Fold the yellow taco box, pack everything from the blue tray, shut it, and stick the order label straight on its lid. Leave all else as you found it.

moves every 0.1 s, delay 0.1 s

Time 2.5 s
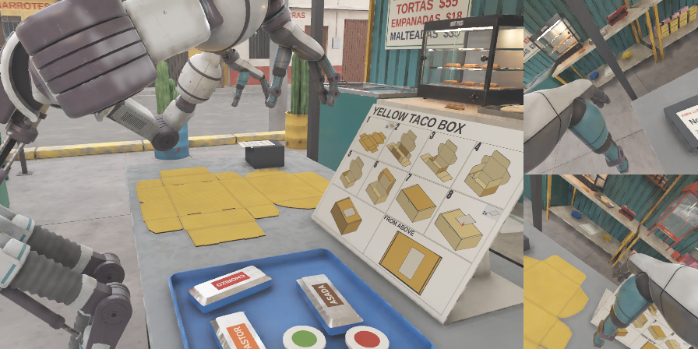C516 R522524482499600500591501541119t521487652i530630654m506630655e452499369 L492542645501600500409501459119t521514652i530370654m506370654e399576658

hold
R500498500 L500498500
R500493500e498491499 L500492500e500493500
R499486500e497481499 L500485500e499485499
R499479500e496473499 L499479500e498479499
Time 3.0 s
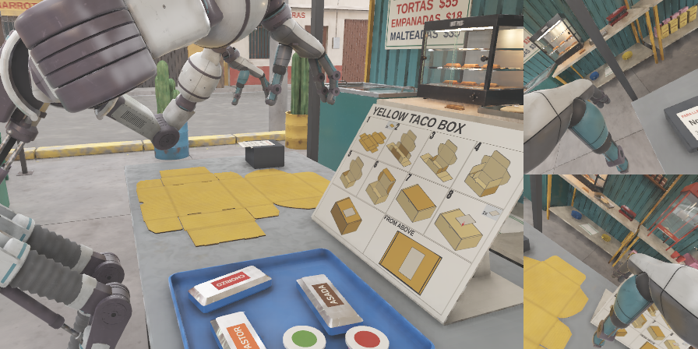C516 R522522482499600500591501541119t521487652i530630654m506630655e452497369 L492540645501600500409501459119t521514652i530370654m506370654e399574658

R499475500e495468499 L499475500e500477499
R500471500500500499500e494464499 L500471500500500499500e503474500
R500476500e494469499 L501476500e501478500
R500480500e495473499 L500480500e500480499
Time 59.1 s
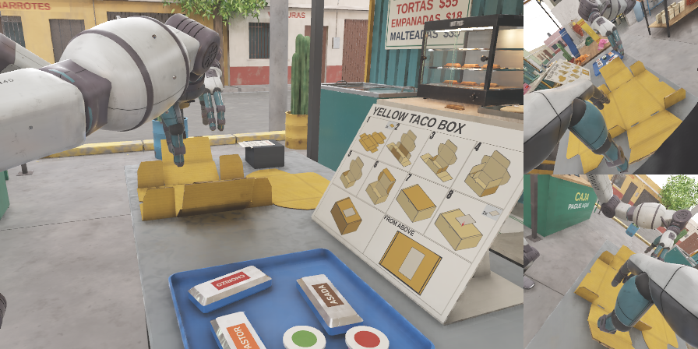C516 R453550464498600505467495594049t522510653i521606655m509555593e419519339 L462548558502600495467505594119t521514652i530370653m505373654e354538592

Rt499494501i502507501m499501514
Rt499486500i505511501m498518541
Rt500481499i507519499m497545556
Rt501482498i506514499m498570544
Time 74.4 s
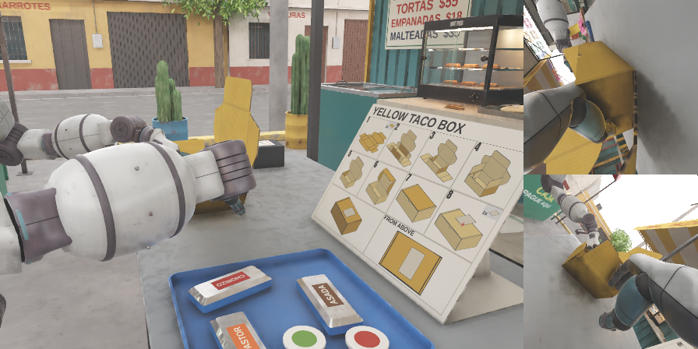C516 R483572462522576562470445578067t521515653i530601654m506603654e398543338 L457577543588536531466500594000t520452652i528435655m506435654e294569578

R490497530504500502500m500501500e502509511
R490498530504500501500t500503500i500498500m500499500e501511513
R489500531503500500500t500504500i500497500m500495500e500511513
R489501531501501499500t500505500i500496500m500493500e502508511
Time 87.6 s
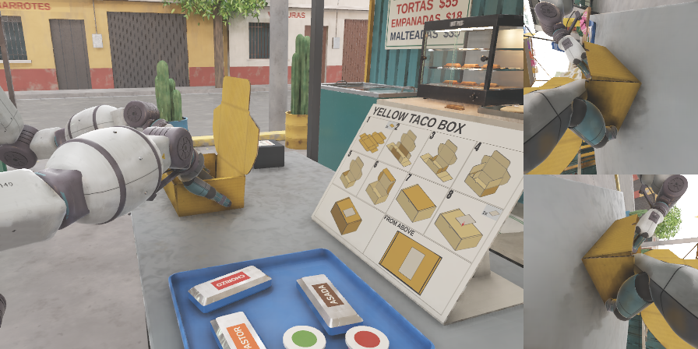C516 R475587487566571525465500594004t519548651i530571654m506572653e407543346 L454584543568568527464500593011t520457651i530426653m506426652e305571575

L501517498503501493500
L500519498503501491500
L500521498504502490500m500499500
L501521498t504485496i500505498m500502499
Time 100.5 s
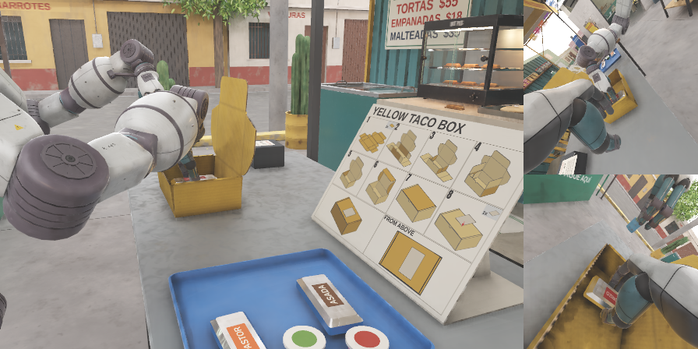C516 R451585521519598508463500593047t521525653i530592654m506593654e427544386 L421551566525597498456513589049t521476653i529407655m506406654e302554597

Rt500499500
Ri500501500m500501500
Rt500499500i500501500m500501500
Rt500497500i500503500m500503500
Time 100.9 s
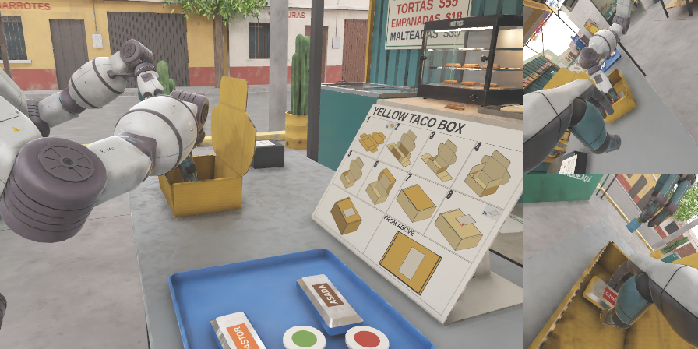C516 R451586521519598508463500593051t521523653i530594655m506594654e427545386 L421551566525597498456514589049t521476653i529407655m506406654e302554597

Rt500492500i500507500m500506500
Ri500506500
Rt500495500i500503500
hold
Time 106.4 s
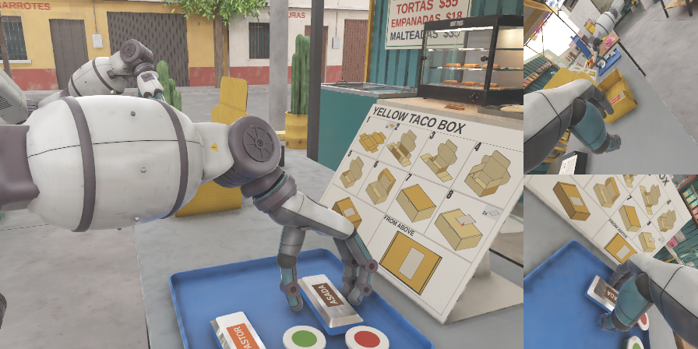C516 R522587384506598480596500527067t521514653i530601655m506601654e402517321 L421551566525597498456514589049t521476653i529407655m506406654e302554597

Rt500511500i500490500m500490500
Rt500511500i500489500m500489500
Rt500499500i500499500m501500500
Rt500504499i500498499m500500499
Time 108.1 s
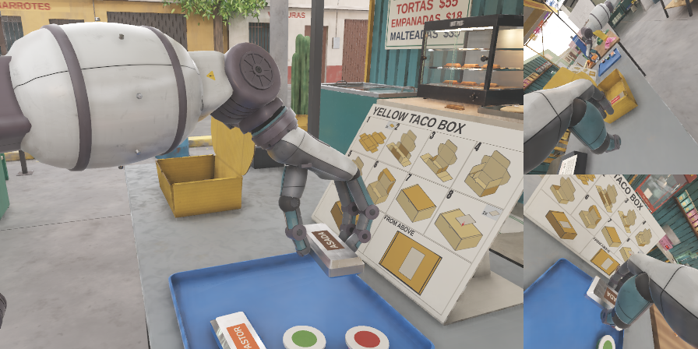C516 R522565384506598480596500527047t522524653i530591654m506592654e403508318 L421551566525597498456514589049t521476653i529407655m506406654e302554597

hold
hold
R500499500
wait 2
R482497522500489500500
R465495544500477500500
R458493552500472500500
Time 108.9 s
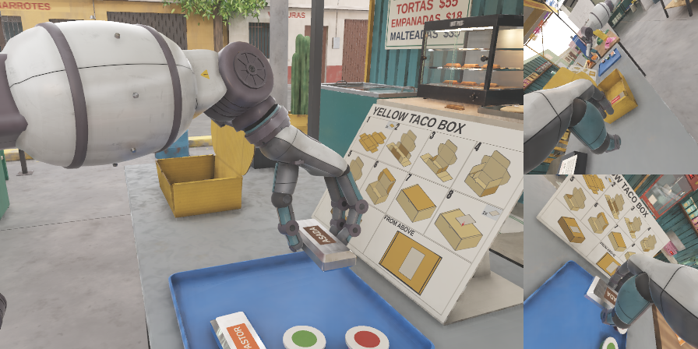C516 R517564391508598481592500538047t522524653i530591654m506592655e402507317 L421551566525597498456514589049t521476653i529407655m506406654e302554597

R459493552500472500500
R459495551500472501500
R460496551500472501500
R460495552501472501500
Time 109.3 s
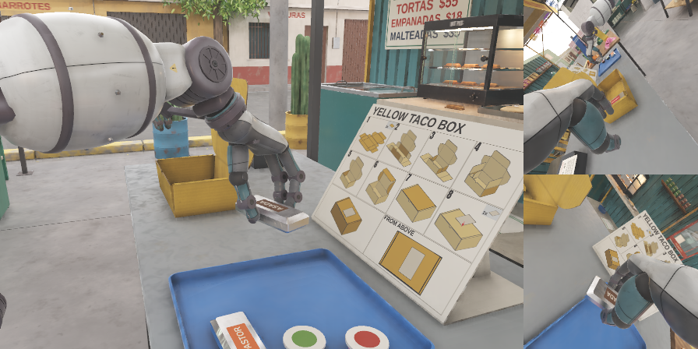C516 R500561413516598485569500573047t522524653i530591654m506592655e400506315 L421551566525597498456514589049t521476653i529407655m506406654e302554597

R459494552501472501500e509505509
R459493552500472501500e512508512
R460494552500472501500e514513516
R460495552501472501500
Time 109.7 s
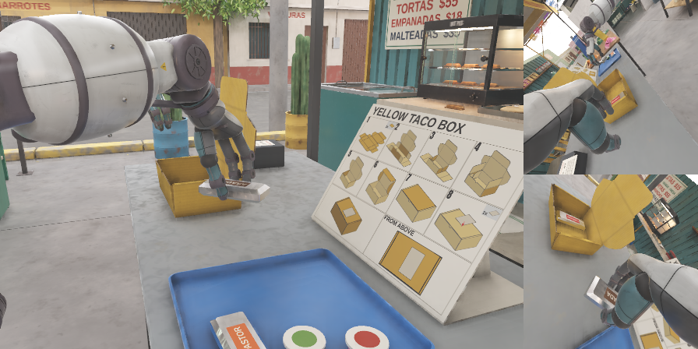C516 R482559436521598492533500594047t522524653i530591655m506592655e403508319 L421551566525597498456513589049t521476653i529407655m506406654e302553597

R461495552501473501500
R464496554500474501500
R468497557500476501500
R477499561500481501500
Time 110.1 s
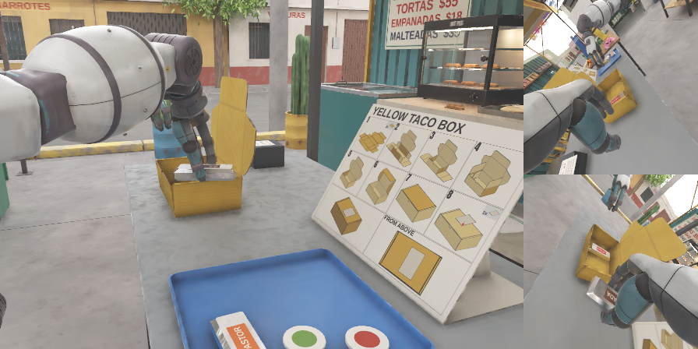C516 R466557459522598501494500600047t522524653i530591654m506592655e411517330 L421551566525597498456513589049t521476653i529407655m506406654e302553597

R485502564500485501500
R490503565500487500500e530520558
R491505563500489500500e526516557
R493519554500491500500
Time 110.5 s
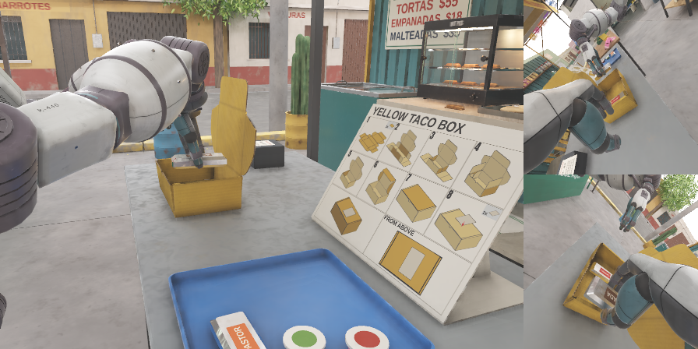C516 R460558487520598506472500596047t522524653i530591655m506592655e424527353 L421551566525597498455513589049t521476653i529407655m506406654e302553597

R495535541501493500500
R498550522501496500500
R501555506
R501545499
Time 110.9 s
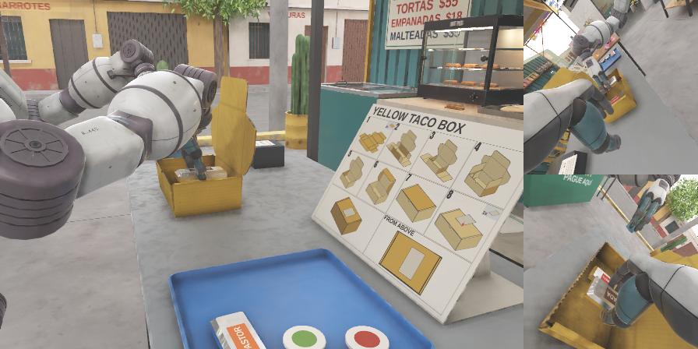C516 R458575503519598507463500593047t522524653i530591655m506592655e428536370 L421551566525597498456513589049t521476653i529407655m506406654e302553597

R500531498t500512499i499492499m501495499
R500515499t500504500i500497500m500498500
Rt500500499i500501500m500501500
Rt500500499
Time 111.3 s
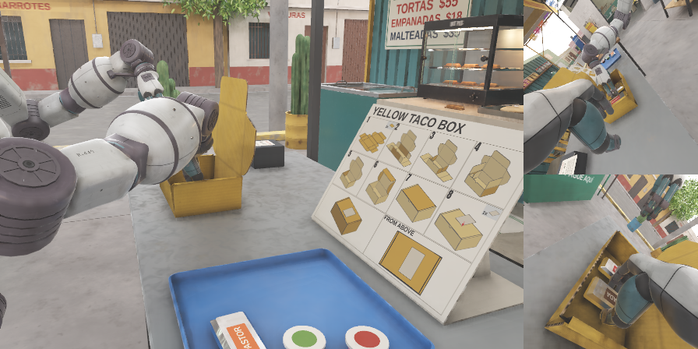C516 R458586502519598508463500593048t521523653i530592655m506592655e424541370 L421551566525597498456514589049t521476653i529407655m506406654e302553597

R500500499t500500499i500501500m500501500
Rt500499500i500501500m500501500
Rt500497501i500503500m500503500
Rt500493501i500507500m500506500
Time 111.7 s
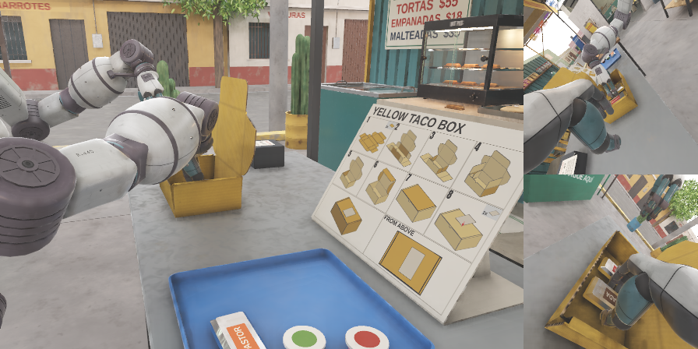C516 R459586502519598508463500593052t521522653i530594655m506594655e424541370 L421551566525597498456514589049t521476653i529407655m506406654e302553597

Rm500506500
hold
hold
hold
Rm500502500
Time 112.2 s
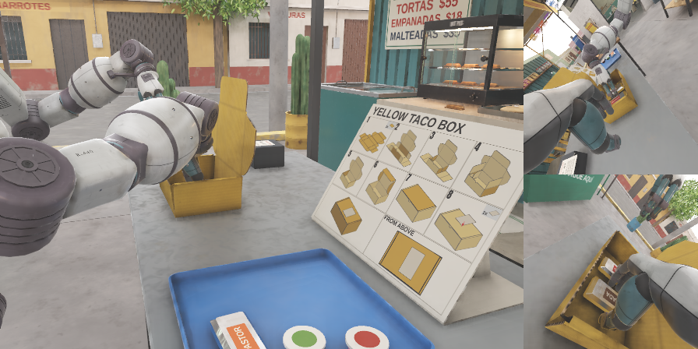C516 R459586502519598508463500593064t521515653i530600655m506600655e423541370 L421551566525597498456514589049t521476653i529407655m506406654e302554597

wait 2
Rm500501499
hold
R500496500
R499471499
R498446496t500499500i500502500m500502501
R499439484500502500500e512473485
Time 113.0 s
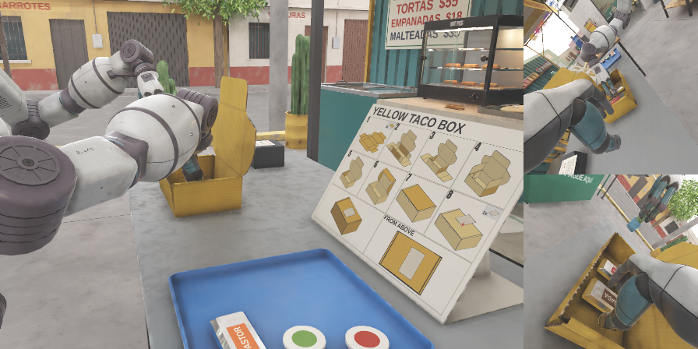C516 R458581502519598508463499593065t521515653i530600655m506601654e425540369 L421551566525597498456514589049t521476653i529407655m506406654e302554597

R499447469500504500500
R503465451500505500500t500499500
R505484438500507501500
R507494433500509501500m500499500
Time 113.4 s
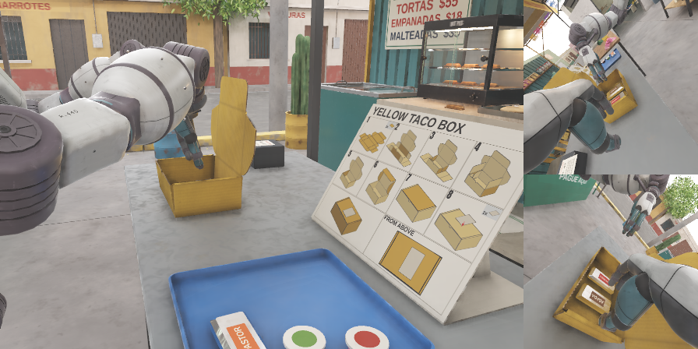C516 R458559489521598507468500595068t521514654i530602655m506603655e426529357 L421551566525597497456514589049t521476653i529407655m506406654e302554597

R508498433499511501500
R511501434499514501500
R514503435500518501500e465465445
R517505436500522500500e465461450
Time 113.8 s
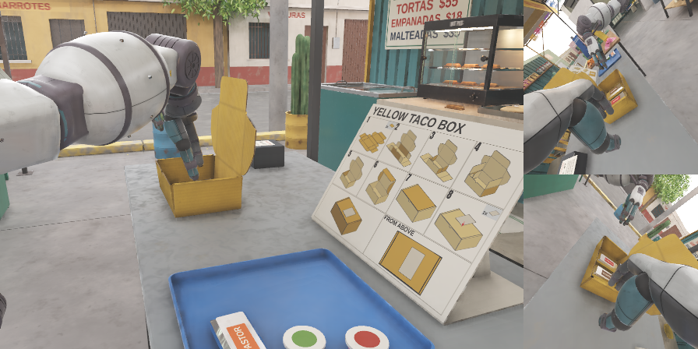C516 R462558460521598504485500599068t521514654i530602655m506602655e412519331 L421551566525597497456514589049t521476653i529407655m506406654e302554596

R519507436500525500500e466459457
R520507437500526500500
R521507437500527500500
R521507438500527500500
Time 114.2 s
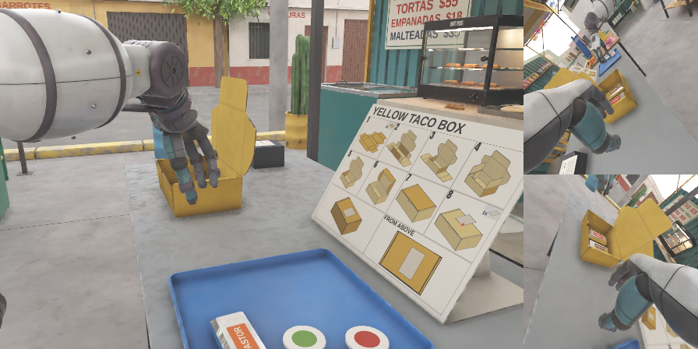C516 R470560431520598496522499598068t521514654i530602655m506602655e397501312 L421551566525597497456514589049t521476653i529407655m506406654e302554597

R521508438499526499500
R521507437499526499500
R521507437500527500500
R521508437500527500500
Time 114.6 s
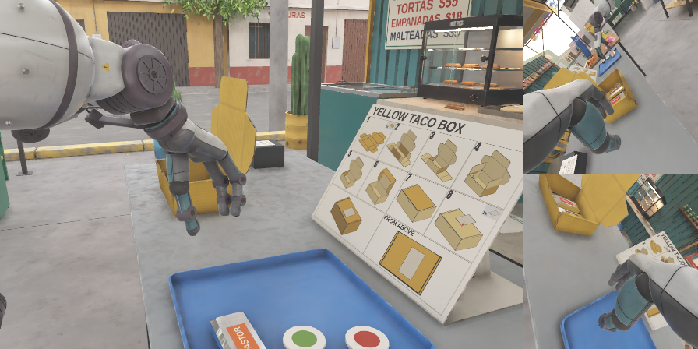C516 R479564403517598488559500581068t521514654i530602655m506602655e387482302 L421551566525597497456514589049t521476653i529407655m506406654e302554597

R521508437499526499500
R522508437499527499500
R520507441500525500500
R512505463499515500500
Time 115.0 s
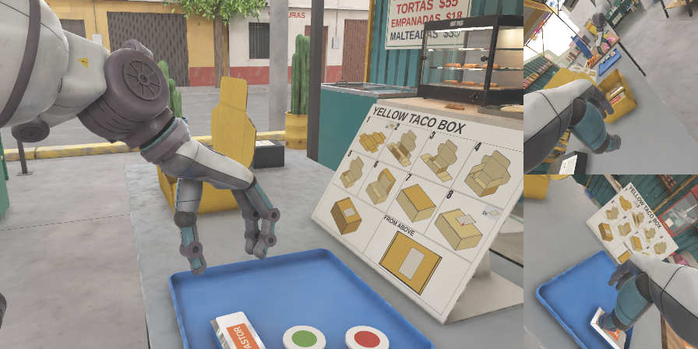C516 R488567375510598483586500551068t521514654i530602655m506602655e382469300 L421551566525597498456514589049t521476653i529407655m506406654e302554597

R504502487499505499500
R500501499499501499500
hold
R499503500
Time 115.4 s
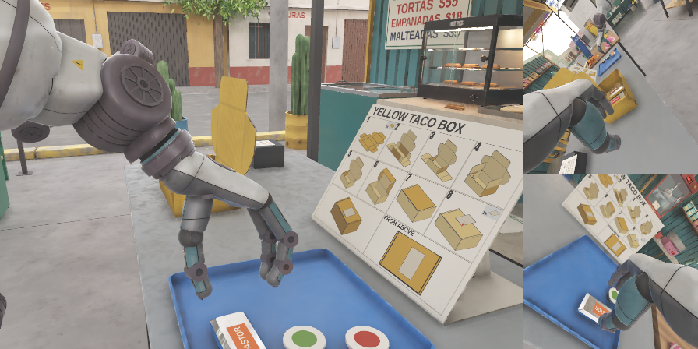C516 R491568366508598482592499539068t521514654i530602655m506602655e381466299 L421551566525597498456514589049t521476653i529407655m506406654e302554597

R498516497500501500500
R496529494
R496535495500501500500
R498533498500501500500
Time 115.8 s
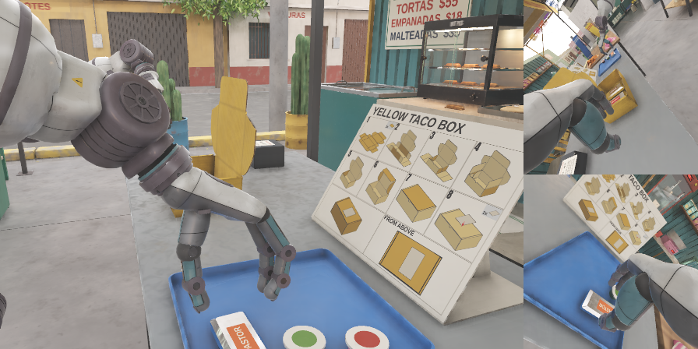C516 R490574364508598481593500538068t521514654i530602655m506602655e382469300 L421551566525597498456514589049t521476653i529407655m506406654e302554597

R499526499
R499519500
R500509500
hold
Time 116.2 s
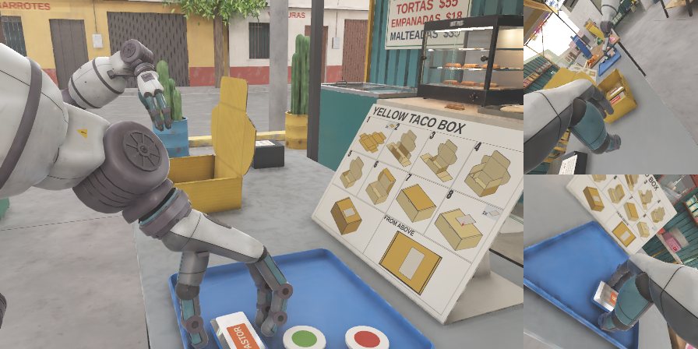C516 R489586364508598481593500537068t521514654i530602655m506602655e383476300 L421551566525597498456514589049t521476653i529407655m506406654e302554597

R500500500
Rt500501500i500499500m500498500
Rt500505500i500495500m500494500
Rt500508500i500492500m500491500
Rt500511500i500489500m500489500
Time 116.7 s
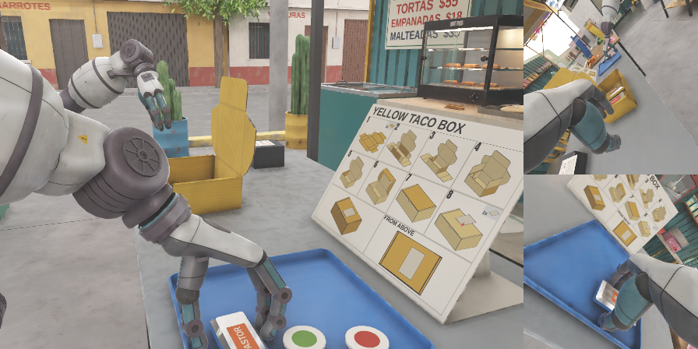C516 R489587364508598481593500537065t521515654i530601655m506600655e383477300 L421551566525597498456514589049t521476653i529407655m506406654e302554597

Rt500511500i500489500m500501500
R500500500t500499500i500499500m500499500
Rt500504499i500499499m500496498
Rt501510497i500494498m500493498
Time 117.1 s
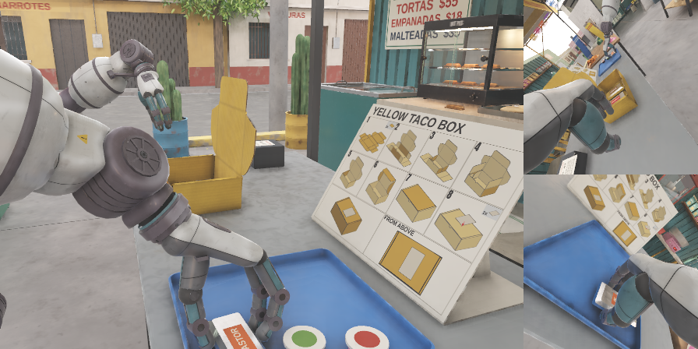C516 R489587364508598481593500537050t521523654i530592655m506595655e383477300 L421551566525597498456514589049t521476653i529407655m506406654e302554597

R500498500t501515497i499491498
R500490500
R500480500t501515498i500490499m500493499
R500469500
